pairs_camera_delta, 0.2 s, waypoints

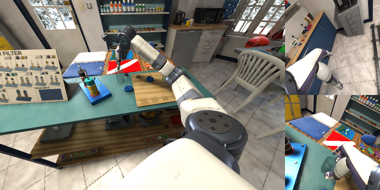R -166 -200 637, -26 75 61, -30 -66 69, 47, tips 15 4 124, 14 89 125, 6 43 74, -10 40 66, -21 40 59. L -569 552 -223, 0 72 69, 64 -53 55, 96, tips 15 12 123, 21 -106 124, 4 -106 125, -13 -107 122, -28 -104 102. Base. Head -43 44. Camera 447, 0 -72 -69

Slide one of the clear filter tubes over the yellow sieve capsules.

R: position x=+1 y=+5 z=+22 rotation rx=+0.0 ry=+0.0 rz=+0.0 grip=-1 thumb thumb_x=+0 thumb_y=+0 thumb_z=+0 index index_x=+0 index_y=+1 index_z=+0 middle middle_x=+0 middle_y=+1 middle_z=+0 ring ring_x=+0 ring_y=+0 ring_z=-1 little little_x=-1 little_y=+0 little_z=+0 | L: position x=+0 y=-1 z=+0
